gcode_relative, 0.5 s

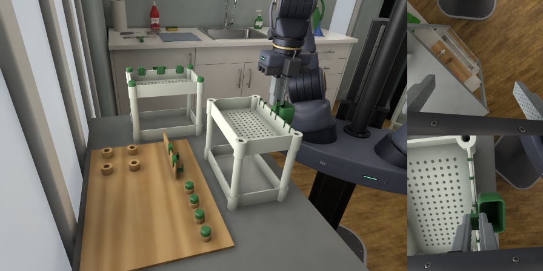R 343 -229 236, 0 0 -100, -69 72 0, 10. L 366 91 292, 0 0 -100, 0 100 0, 110. Base. Camera 991 -99 506, -76 -39 -52, -48 88 4

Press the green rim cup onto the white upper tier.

T1 G91 G1 X-0.5 Y0.4 Z-33.1 A0.0 B0.0 C0.0 S0.0
T2 G91 G1 X-0.9 Y0.4 Z0.3
